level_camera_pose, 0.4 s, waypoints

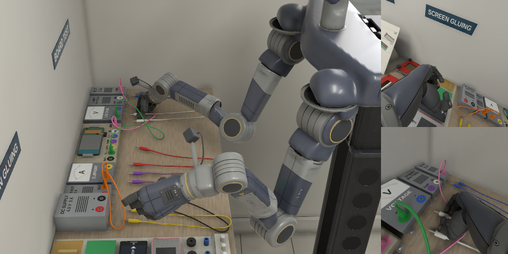R -190 1000 1594, -41 91 -8, -15 2 99, 6, tips 18 32 106, 18 62 107, 6 44 74, -10 40 67, -22 39 60. L -115 756 871, -52 59 62, 76 0 65, 14, tips 17 -27 106, 17 -68 108, 6 -44 74, -10 -40 66, -21 -39 60. Base. Camera 999, 0 55 84, 100 -1 0
R452750649459591492485502599006t500500500i500500500m500500500r500500500l500500500 L471689468448559562576500565014t500500500i500500500m500500500r500500500l500500500 B500500500

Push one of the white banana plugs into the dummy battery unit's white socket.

R452751649459591492485502599006t499500500i499500500 L471689468448559562576500565015t499500500
